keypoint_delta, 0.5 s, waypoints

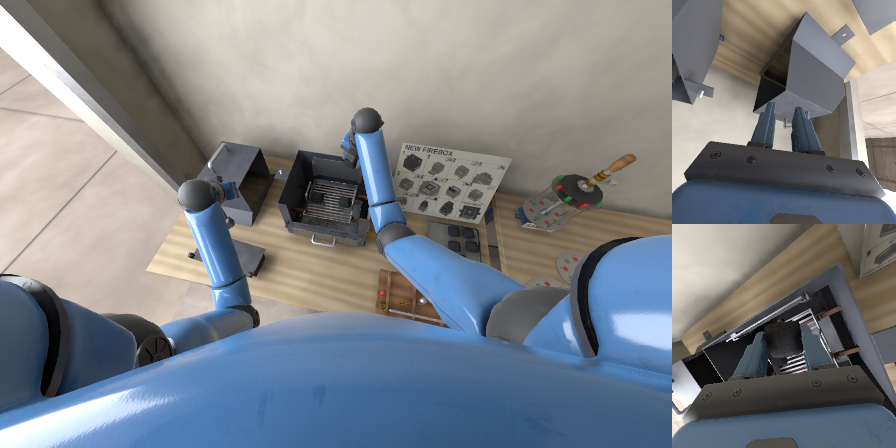R 60 599 589, -9 93 35, 83 26 -49, 47. L -347 589 439, -15 77 62, -97 0 -23, 26. Base. Camera 905, 0 88 48, 100 0 0

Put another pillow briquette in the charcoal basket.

R400571523481511456488502493 L500500500 B500500500
